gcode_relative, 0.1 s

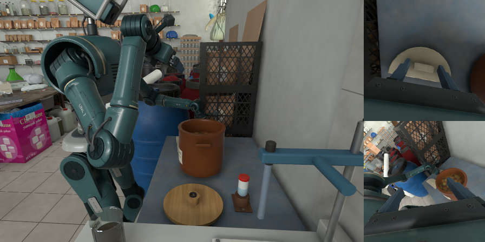R 321 -125 490, 25 85 -46, 84 -43 -33, 110. L 514 242 40, 35 -9 -93, -27 -96 0, 69. Base. Camera 394 -862 542, -3 94 -33, 100 3 -1

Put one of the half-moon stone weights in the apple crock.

T2 G91 G1 X-0.2 Y-0.3 Z-0.1 A0.0 B0.0 C0.0 S29.8
